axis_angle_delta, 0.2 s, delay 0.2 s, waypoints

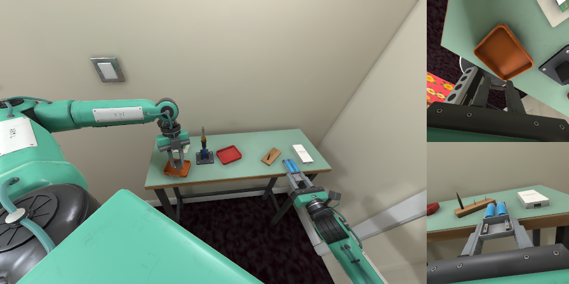R 609 -77 -4, 78 63 -4, 63 -78 0, 47. L 376 349 73, -25 -22 -94, 84 -53 -10, 27. Head 30 44. Camera 125 42 546, 62 36 -70, 50 -87 0

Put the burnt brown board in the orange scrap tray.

right position: 0.0 0.0 0.0; rotation: 0.32 0.95 -0.06 0.7; gripper: 3.8
left position: 1.8 1.7 -0.9; rotation: -0.53 0.04 -0.85 15.1; gripper: 2.2
head: -0.5 -0.1
